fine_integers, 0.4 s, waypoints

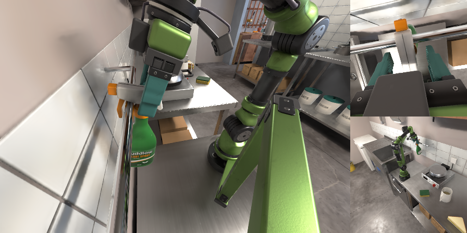R 182 282 255, 27 27 -92, 71 -71 0, 64. Camera 25 427 378, 41 -66 -63, -85 -53 0
18177,28195,25539,-27212,-11270,-5439,6435

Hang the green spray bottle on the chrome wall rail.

17494,27414,27427,-27218,-11271,-5426,6435
